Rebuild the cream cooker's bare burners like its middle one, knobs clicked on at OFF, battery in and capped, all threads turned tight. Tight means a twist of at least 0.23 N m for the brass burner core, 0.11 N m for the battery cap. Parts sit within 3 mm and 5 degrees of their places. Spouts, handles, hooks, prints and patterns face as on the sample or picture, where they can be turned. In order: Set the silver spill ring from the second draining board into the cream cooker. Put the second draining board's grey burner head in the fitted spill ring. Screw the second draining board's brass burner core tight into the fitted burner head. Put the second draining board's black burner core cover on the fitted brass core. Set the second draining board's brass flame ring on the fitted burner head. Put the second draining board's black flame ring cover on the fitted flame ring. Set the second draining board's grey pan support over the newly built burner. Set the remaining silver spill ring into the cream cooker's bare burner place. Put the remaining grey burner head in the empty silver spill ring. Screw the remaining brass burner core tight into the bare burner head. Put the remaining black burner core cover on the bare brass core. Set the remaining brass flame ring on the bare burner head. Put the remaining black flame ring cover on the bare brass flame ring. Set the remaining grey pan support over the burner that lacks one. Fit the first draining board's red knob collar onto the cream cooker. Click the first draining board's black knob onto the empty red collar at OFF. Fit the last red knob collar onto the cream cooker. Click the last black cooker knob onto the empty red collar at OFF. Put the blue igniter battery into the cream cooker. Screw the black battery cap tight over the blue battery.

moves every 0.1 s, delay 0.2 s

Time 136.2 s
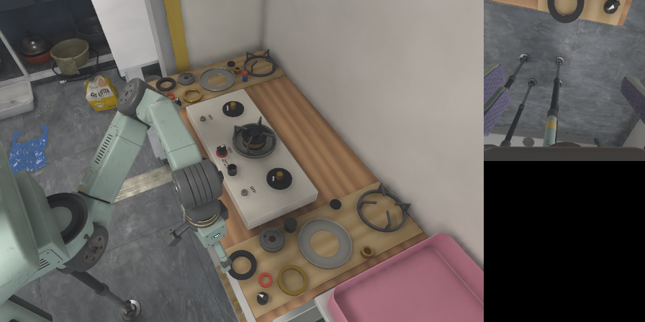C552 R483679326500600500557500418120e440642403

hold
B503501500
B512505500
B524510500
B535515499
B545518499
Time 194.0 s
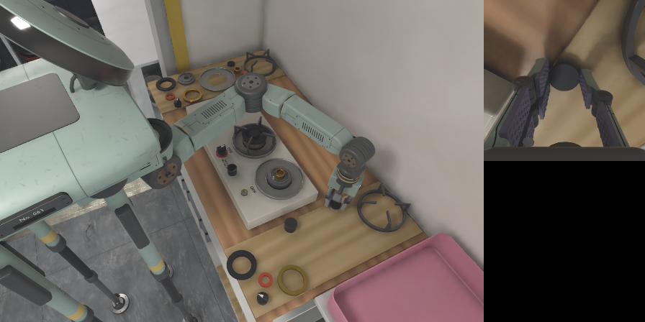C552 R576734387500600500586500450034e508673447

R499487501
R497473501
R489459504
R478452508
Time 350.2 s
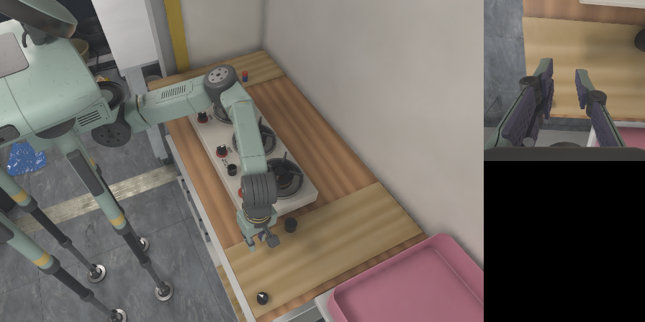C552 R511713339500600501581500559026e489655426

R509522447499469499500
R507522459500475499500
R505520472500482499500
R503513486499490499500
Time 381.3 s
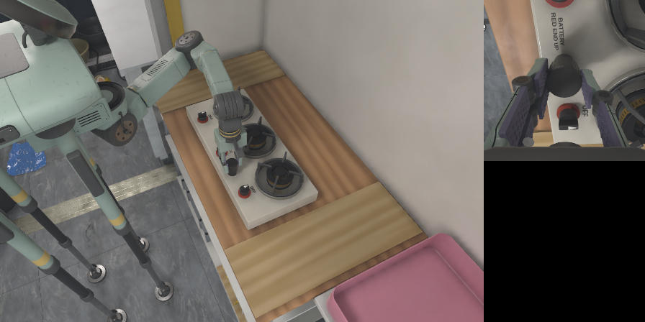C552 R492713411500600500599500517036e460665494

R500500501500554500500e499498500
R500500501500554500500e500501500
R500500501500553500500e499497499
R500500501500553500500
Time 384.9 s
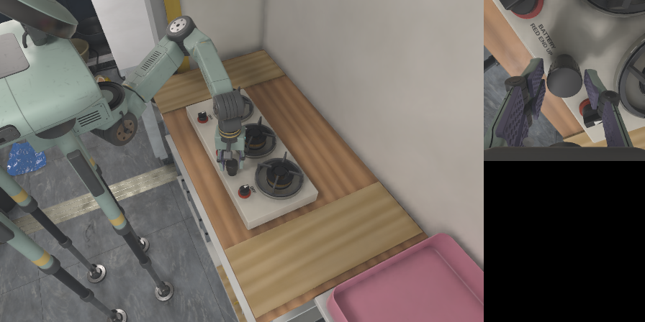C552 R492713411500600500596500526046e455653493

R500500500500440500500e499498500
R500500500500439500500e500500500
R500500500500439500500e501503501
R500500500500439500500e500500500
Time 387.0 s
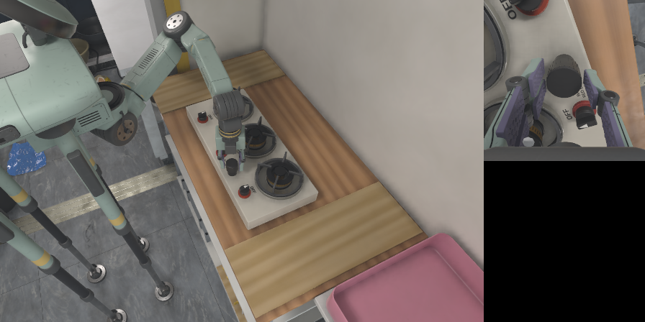C552 R492713411500600500400500496039e453649492

R500500500500504500500
R500500500500524500500
R500500500500544500500e508521504
R500500500500554500500
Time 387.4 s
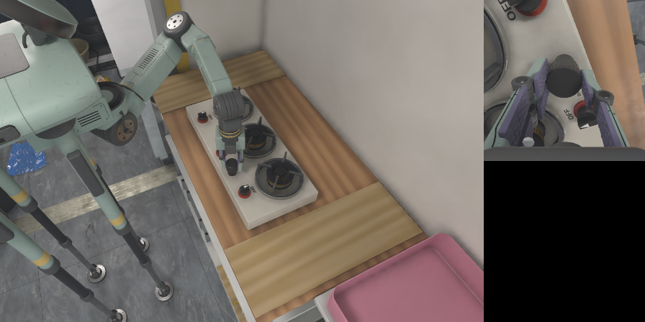C552 R492713411500600500401500511037e454650493

R500500500500556500500
R500500500500556500500e509524502
R500500500500556500500
R500500500500555500500
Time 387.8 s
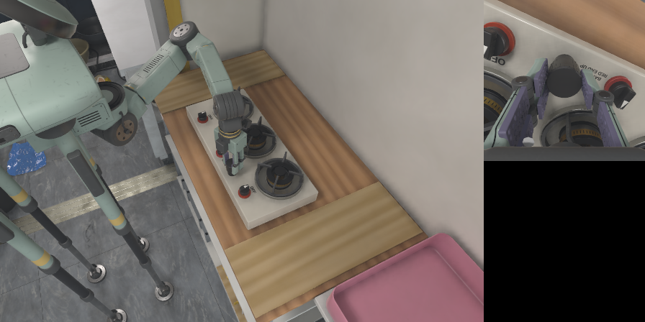C552 R492713411500600500440500580037e458661494

R500500500500555500500e503510500
R500500500500556500500e500503501
R500500500500557501500e501502500
R500500500500556501500e499496500
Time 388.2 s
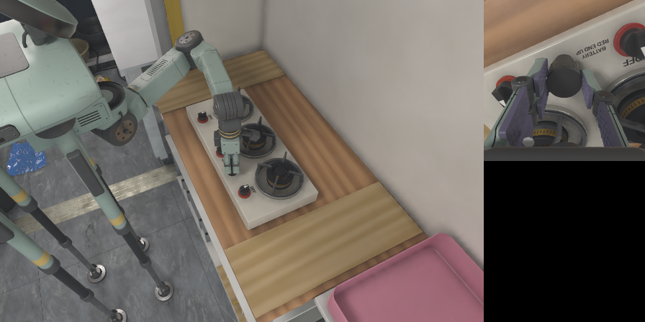C552 R492713411500600500529500596037e460666494

R500500500500556500500
R500500500500556500500e499497500
R500500500500556500500
R500500500500557500500e501505501
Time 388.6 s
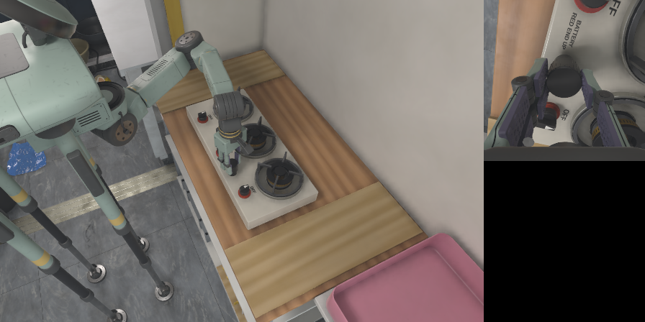C552 R492713411500600500590500544037e460665494

R500500500500556500500e500499499
R500500500500556500500
R500500500500557500500e498496501
R500500500500556501500
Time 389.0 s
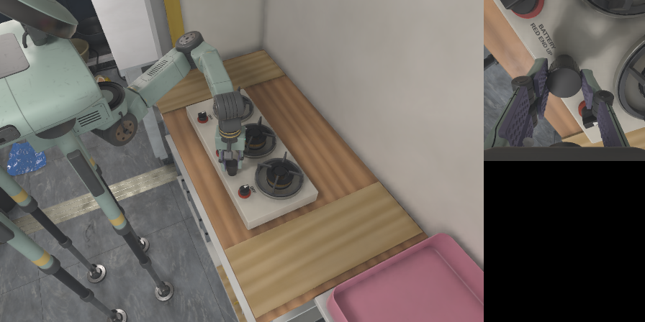C552 R492713411500600500596500473037e460667494

R500500500500557500500e499497500
R500500500500556500500e499497500
R500500500500554500500
R500500500500541500500
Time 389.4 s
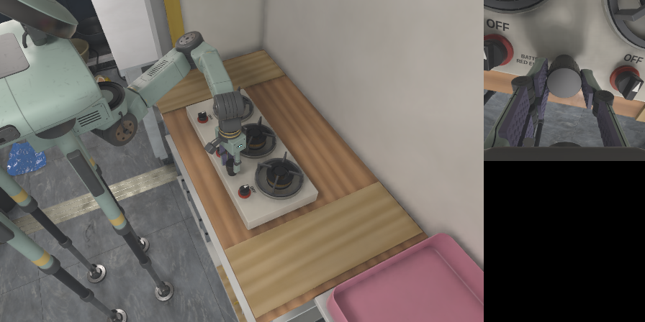C552 R492713411500600500536500407037e460666494

R500500500500527500500e500498499
R500500500500520500500e496487500
R500500500500519500500
R500500500500518500500
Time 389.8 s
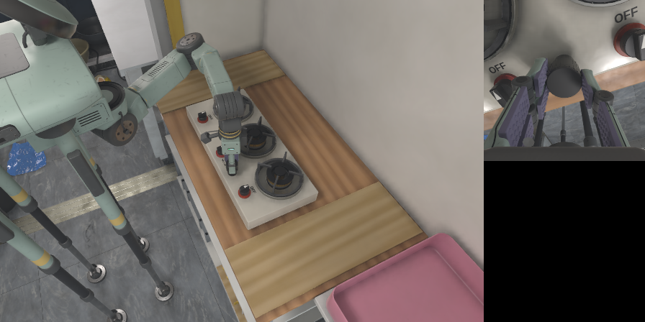C552 R492713411500600500495500400037e460666494

R500500500500520500500
R500500500500534500500e500498499
R500500500500548500500e499495499
R500500500500554500500
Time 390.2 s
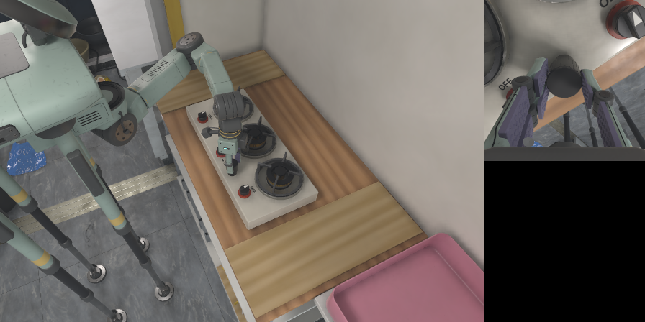C552 R492713411500600500462500408037e460666494

R500500500500553500500
R500500500500533500500
R500500500500512500500
R500500500500502500500
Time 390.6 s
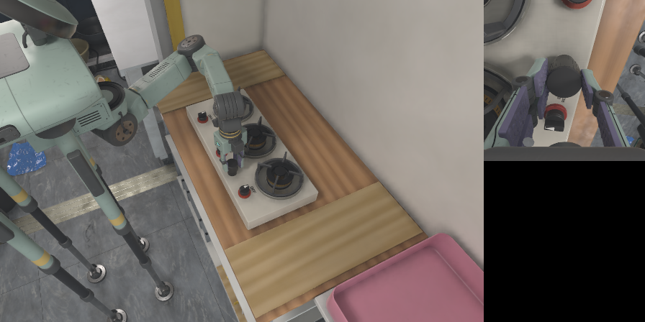C552 R492713411500600500413500451037e461670494

hold
R500500500500500500510
hold
hold
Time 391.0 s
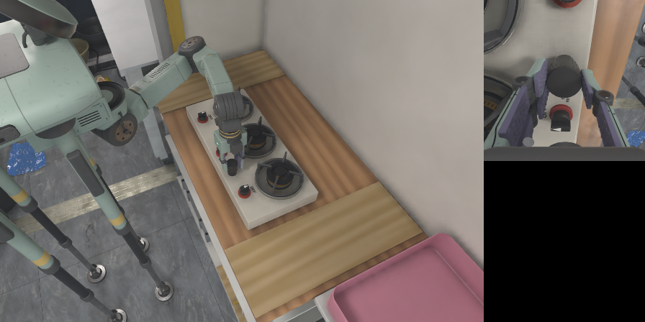C552 R492713411500600500412500453041e461670494

hold
R500500500500496500500
R500500500500475500500
R500500500500452500500
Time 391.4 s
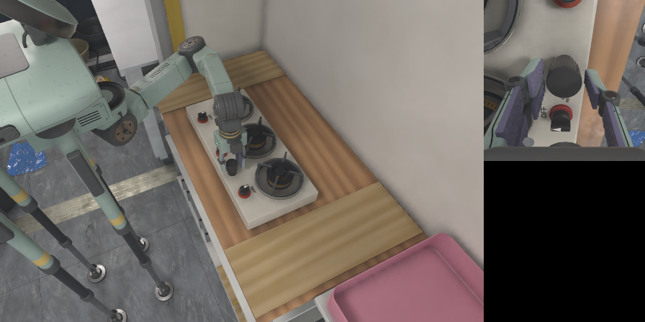C552 R492713411500600500415500447047e461670494

R500500500500442500500
R500500500500439500500
R500499500500438500500
R500499500500440500500e490473498
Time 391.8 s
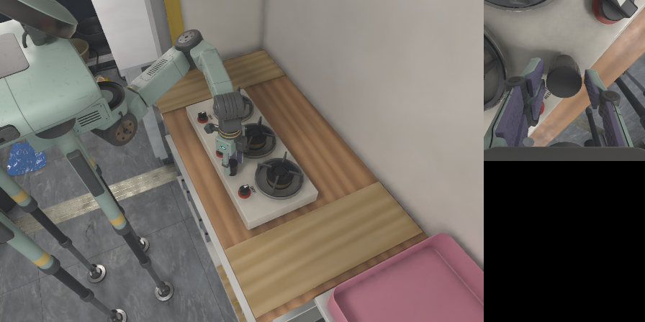C552 R492713411500600500473500404047e459662494

R500500500500440500500
R500500500500438500500e496489499
R500500500500439500500e498495500
R500500500500440500500e500501501
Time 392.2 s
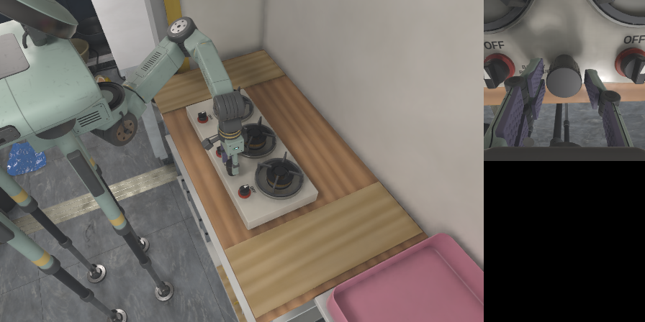C552 R492713411500600500567500426047e456653493

R500500500500439500500e498497500
R500500500500439499500e500502501
R500500500500440499500e499500501
R500500500500439500500e501503501
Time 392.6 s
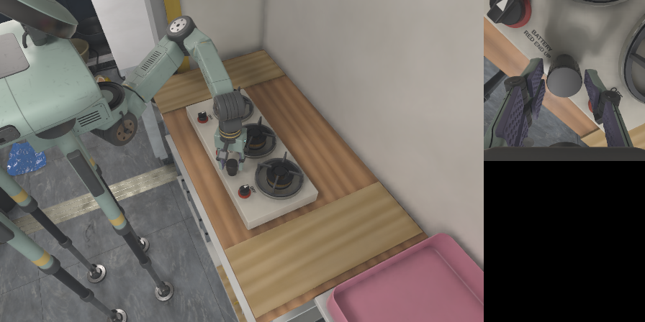C552 R492713411500600500600500507047e455653493

R500500500500440500500e499497500
R500500500500438500500e500500500
R500500500500439500500e501502500
R500500500500440500500e501502500
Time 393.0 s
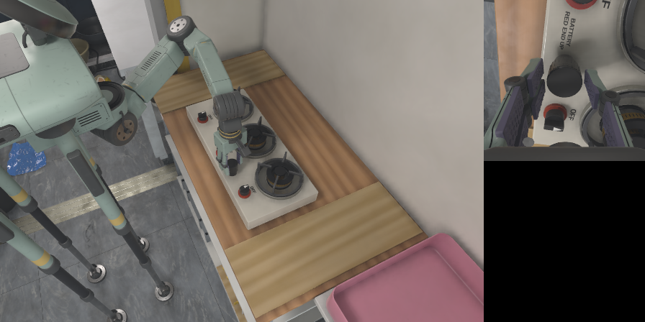C552 R492713411500600500557500582047e455653493

R500500500500439500500e500499499
R500500500500440500500e499499500
R500500500500438500500e501503501
R500500500500439500500e500499500
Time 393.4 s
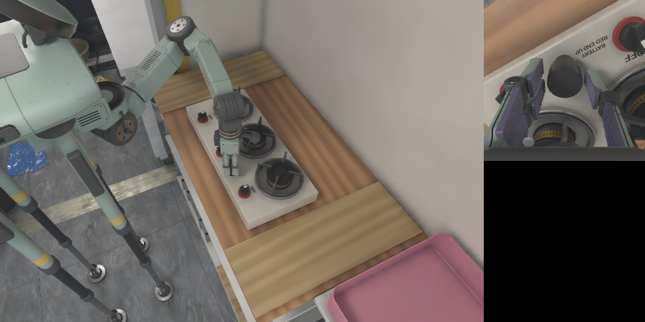C552 R492713411500600500483500598047e455653493

R500500500500439500500e500500500
R500500500500439500500e499497499
R500500500500439500500
R500500500500443500500e492479495
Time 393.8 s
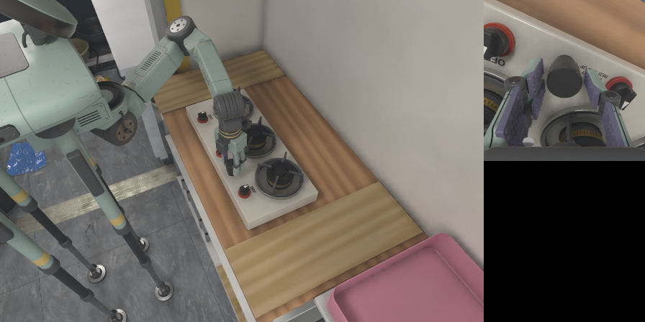C552 R492713411500600500407500537047e455653493

R500500500500465500500
R500500500500487500500
hold
hold
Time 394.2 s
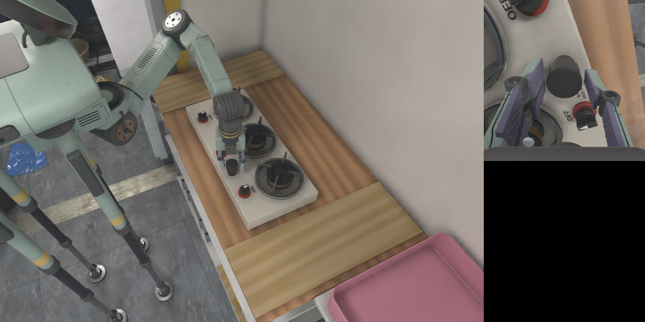C552 R492713411500600500400500494047e453647492

R500500500500501500485
hold
hold
hold
hold
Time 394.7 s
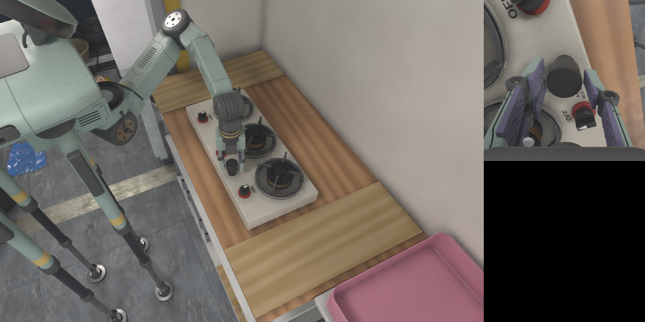C552 R492713411500600500400500495037e453647492

hold
R500500500500504500500
R500500500500523500500
R500500500500544500500
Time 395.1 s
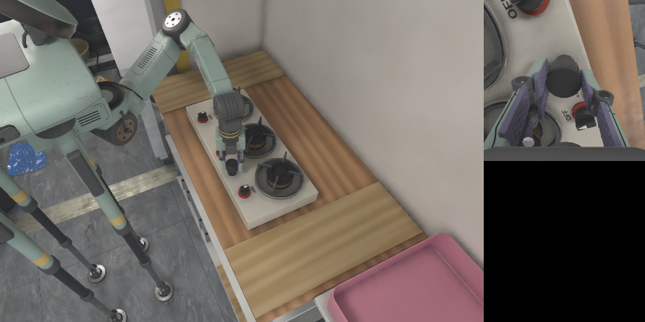C552 R492713411500600500400500495036e453647492

R500500500500554500500e510525504
R500500500500555500500
R500500500500557500500
R500500500500556500500
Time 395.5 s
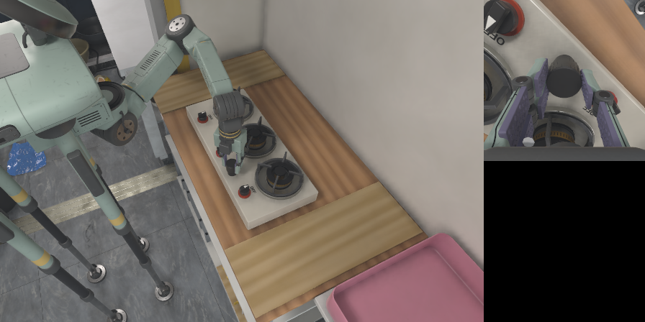C552 R492713411500600500417500556036e456656494

R500500500500557500500e509524500
R500500500500556500500
R500500500500556500500e504509498
R500500500500556500500e501500498
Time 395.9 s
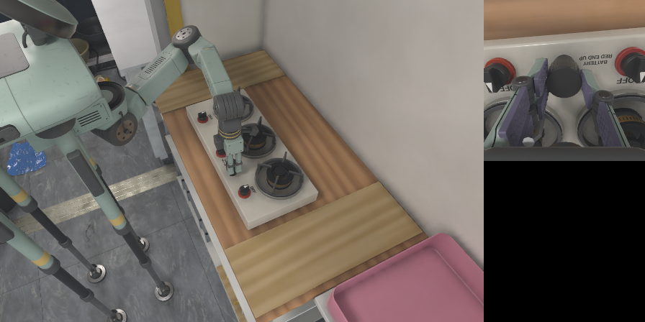C552 R492713411500600500485500599036e460665494

R500500500500556500500
R500500500500558500500e500500500
R500500500500557500500
R500500500500556500500e499497500
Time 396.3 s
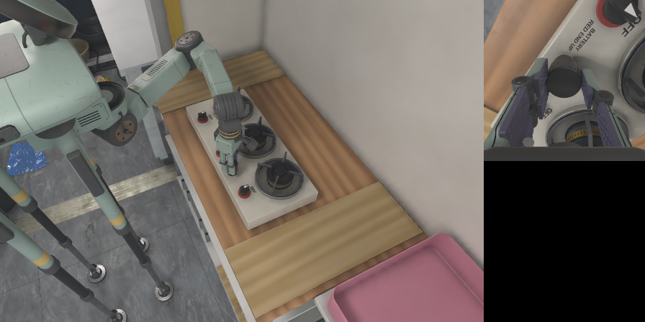C552 R492714411500600500571500570036e460666494

R500500500500557500500e499495499
R500500500500556500500
R500500500500556500500e500498499
R500500500500556500500
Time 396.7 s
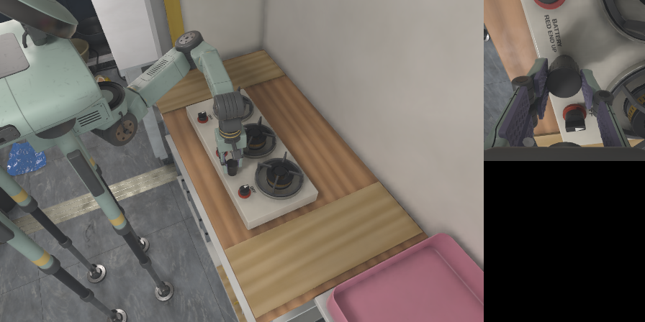C552 R492714411500600500600500505036e460667494

R500500500500555500500e501500498
R500500500500556500500e500499499
R500500500500556500500e501501499
R500500500500557500500e500497499
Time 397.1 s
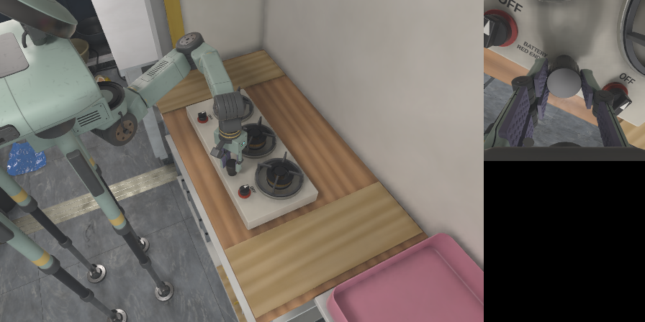C552 R492714411500600500564500423036e460666494

R500499500500556500500
R500499500500554500500e499495499
R500499500500540500500e498492499
R500499500500527500500
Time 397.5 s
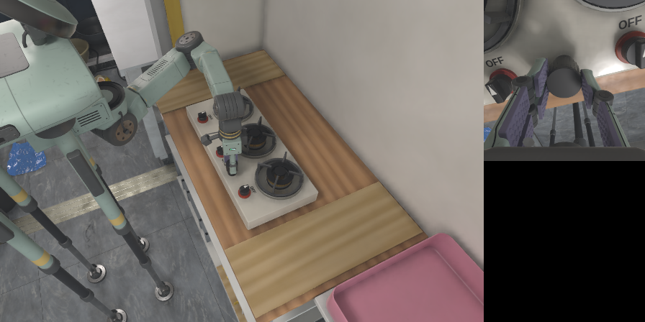C552 R492714411500600500486500401036e460666494

R500499500500520500500
R500499500500519500500
R500499500500519500500
R500499500500521500500
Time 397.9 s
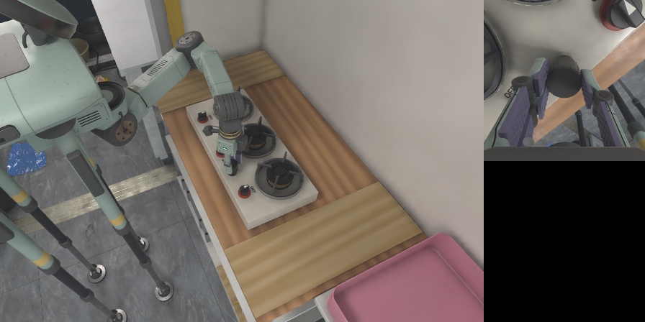C552 R492714411500600500456500410036e460667494

R500499500500534500500
R500499500500544500500
R500499500500532500500
R500499500500512500500
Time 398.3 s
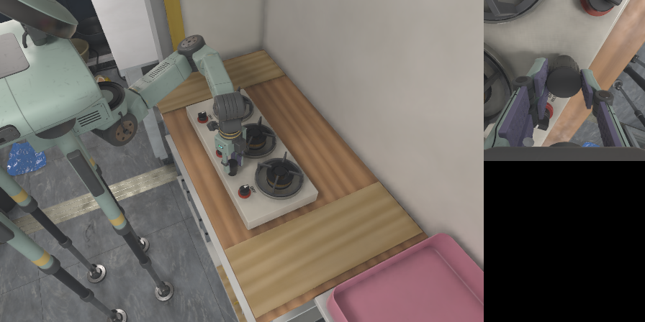C552 R492714411500600500418500443036e462672494

R500500500500495500500
hold
hold
hold
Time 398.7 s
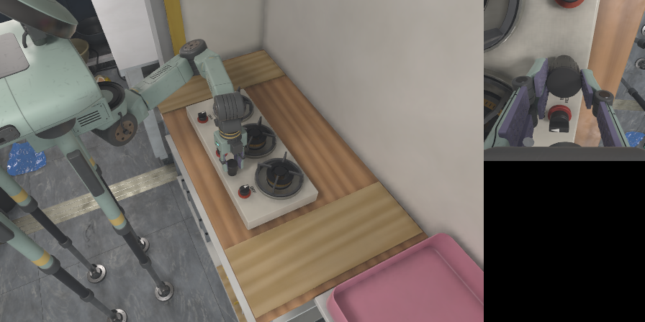C552 R492714411500600500415500447036e462672494

hold
R500500500500508500500
R500500500500514500500
R500500500500512500500
hold
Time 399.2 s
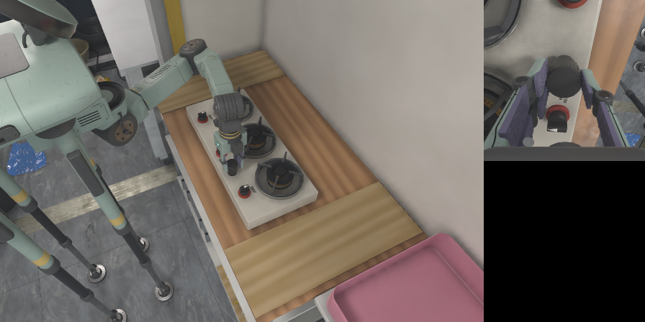C552 R492714411500600500410500456036e462673493

hold
R500500500500500500510
hold
hold
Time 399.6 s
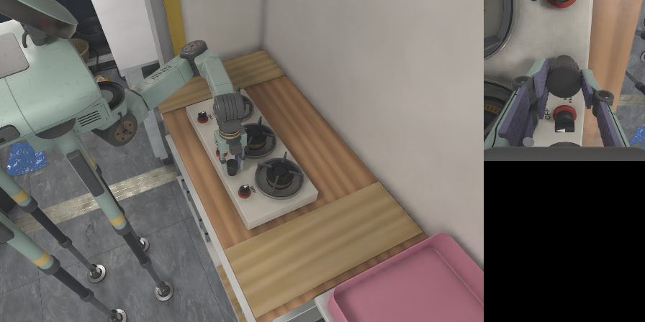C552 R492714411500600500409500459036e462674493

hold
R500500500500497500500
R500500500500477500500
R500500500500455500500
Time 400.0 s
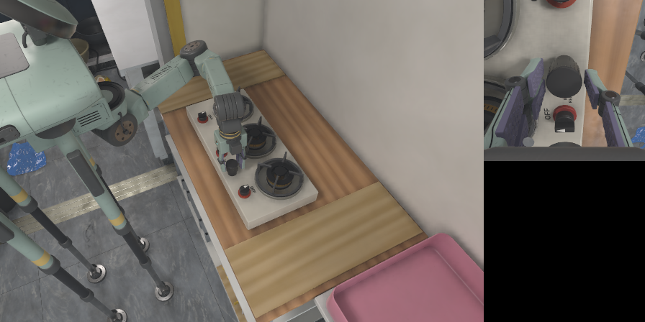C552 R492714411500600500409500459046e462674493

R500499500500444500500
R500499500500443500500
R500500500500443500500
R500500500500443500500
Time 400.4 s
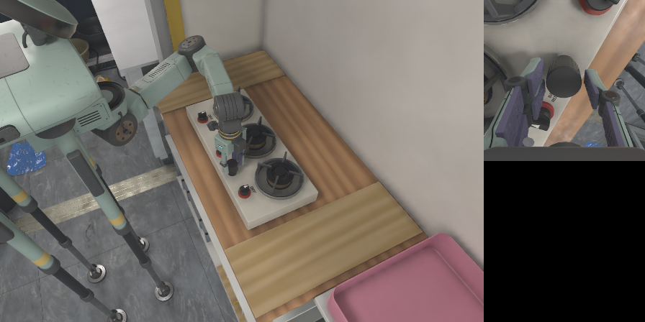C552 R492714411500600500461500408046e460666494

R500500500500442500500
R500500500500444500500
R500500500500443500500
R500500500500443500500
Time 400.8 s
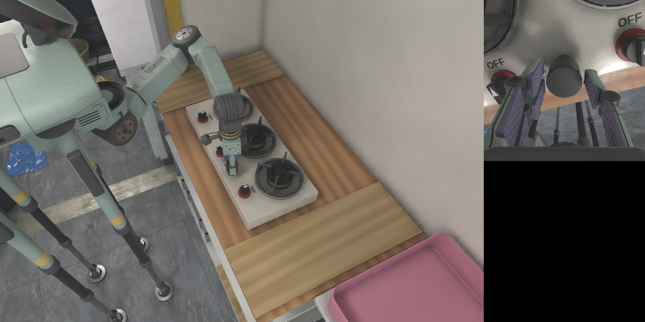C552 R492714411500600500543500410046e457658494

R500499500500443499500e497493499
R500500500500443499500e499500501
R500501500500444500500e501503501
R500500500500443500500e500500500
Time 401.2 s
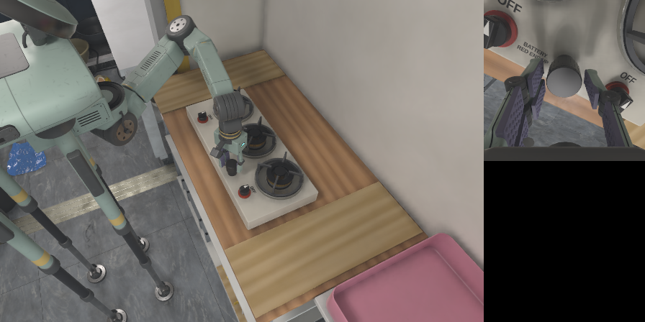C552 R492714411500600500596500472046e455653493

R500499500500442500500e500502501
R500500500500443500500e499499500
R500500500500443500500e500500500
R500500500500443500500e500499500
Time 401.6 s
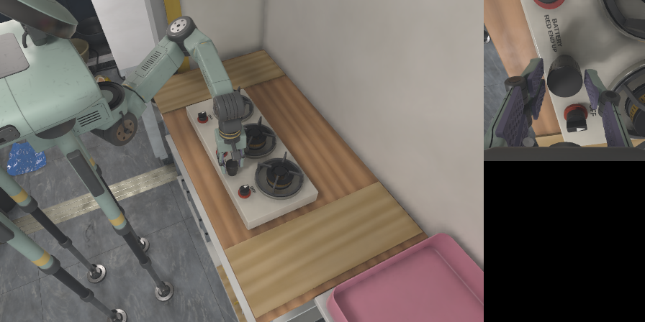C552 R492714411500600500585500553046e455653493

R500500500500443500500e501502500
R500500500500443500500e500500500
R500500500500442500500e501502499
R500500500501443500500e500499500
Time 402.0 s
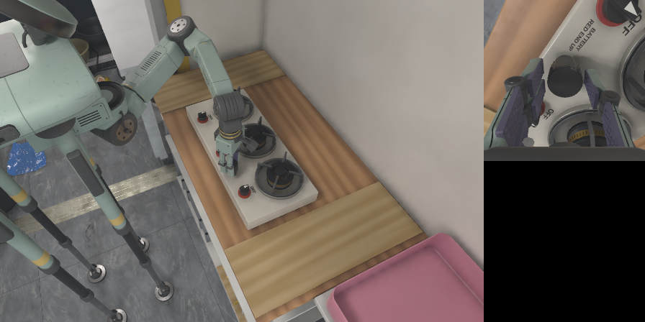C552 R492714411500600500517500599046e455653493

R500500500500443500500e500501500
R500500500500446500500e498495499
R500500500500465500500
hold
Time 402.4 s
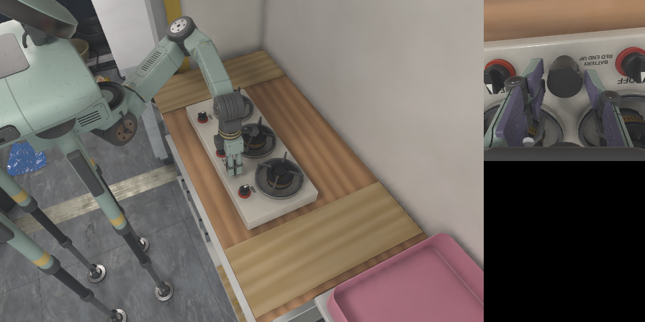C552 R492714411500600500439500579046e455653493

hold
R500500500500500500500
hold
R500500500
R500500500500500500485
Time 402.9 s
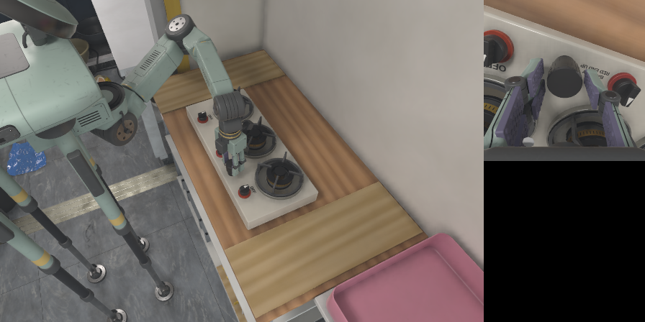C552 R492714411500600500431500572046e455651493

hold
hold
hold
hold
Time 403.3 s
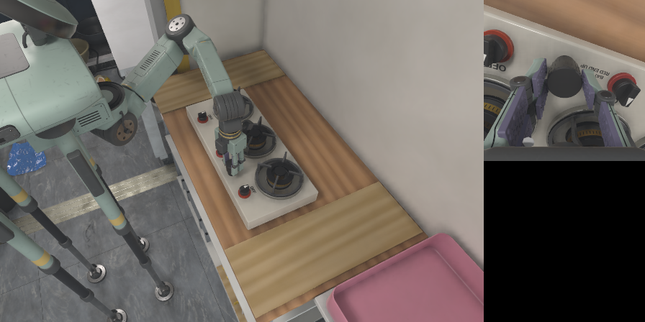C552 R492714411500600500431500572037e455651493

hold
R501500500500504500500
R501500500500523500500
R501500500500542500500
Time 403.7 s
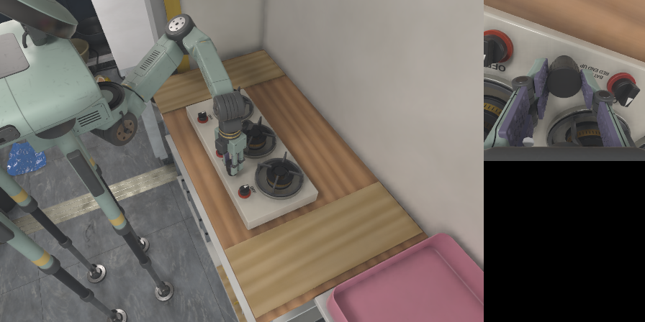C552 R492714411500600500432500573036e455651493

R500500500500489500500
hold
hold
hold
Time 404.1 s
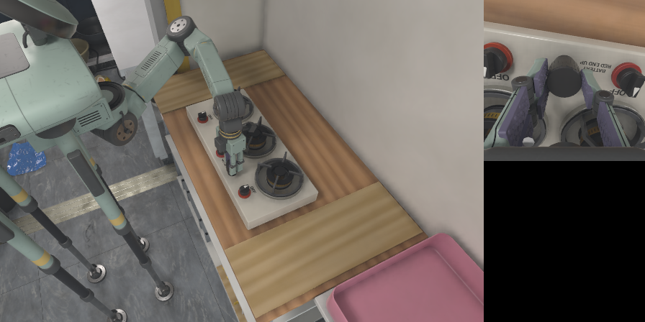C552 R492714411499600500433500575036e455651493

hold
R500500500500515500500
R500500500500528500500e506515502
R500500500500522500500
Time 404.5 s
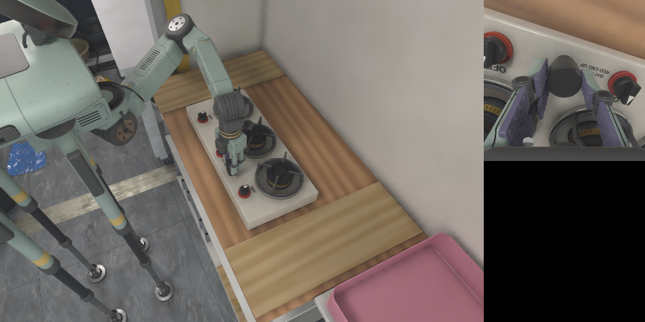C552 R492714411499600500439500579036e455652493

R500500500500509500500
hold
hold
R500500500500504500490
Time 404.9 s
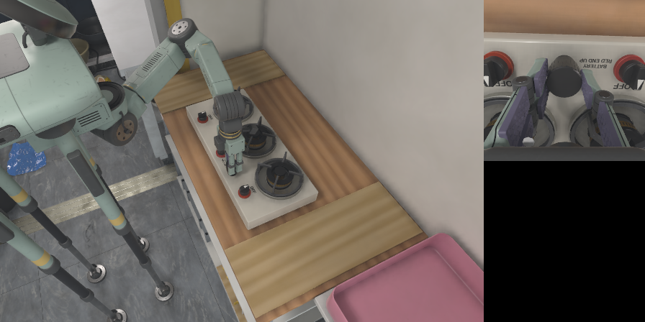C552 R492714411499600500455500589036e456655493

R500500500500508500500
R500500500500507500500
hold
hold
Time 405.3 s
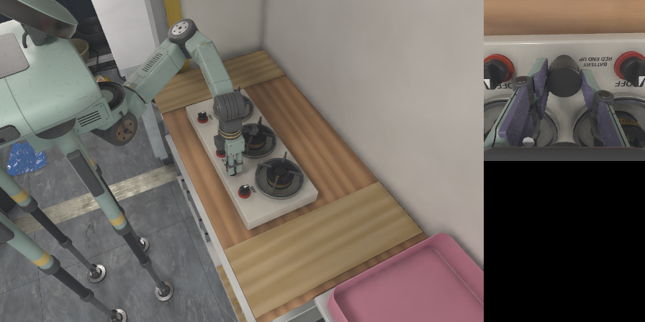C552 R492714411500600500460500592036e456656494

hold
hold
R499500500500502500514
hold
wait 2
